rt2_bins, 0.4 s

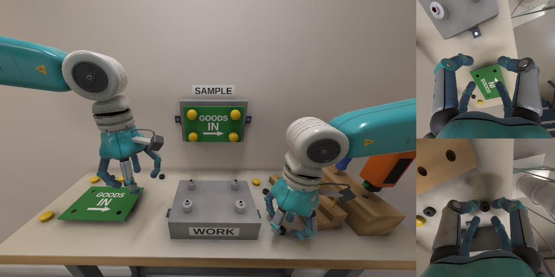R 378 -177 32, 0 -1 -100, -56 83 0, 34, tips 0 -23 123, 23 0 123, 0 24 123, -24 0 123. L 418 165 130, 2 -4 -100, -92 -39 -1, 60, tips 0 36 123, 36 0 123, 0 -37 123, -37 0 123. Base. Head 0 25. Camera 168 0 347, 91 0 -42, 0 -100 0

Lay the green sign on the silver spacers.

0 128 128 128 128 128 128 186 128 128 128 128 128 128 128 128 128 128 128 128 144 196 126 133 131 77 134 128 128 128 128 128 128 128 128 128 128 128 128 128 128 128 128 128
